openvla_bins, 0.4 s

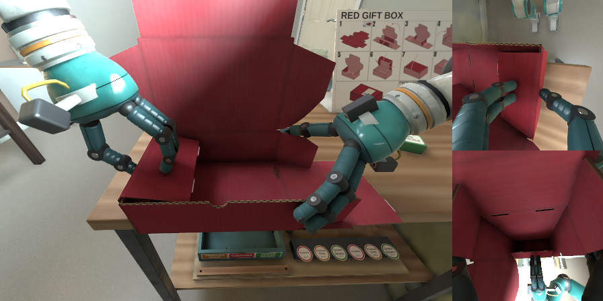R 96 28 286, -77 48 42, -7 60 -80, 126, tips 0 -94 132, 12 94 134, -12 92 136. L -114 19 268, 31 75 58, -95 26 16, 37, tips 0 28 145, 12 -26 146, -12 -26 147. Base. Head -4 37. Camera 255, 0 -80 -60

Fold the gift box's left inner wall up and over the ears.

128 128 128 128 128 128 255 128 127 126 128 129 127 128 129 127 130 144 140 126 97 170 72 128 127 128 128 127 128 128 128 128 128 128 128 128 128
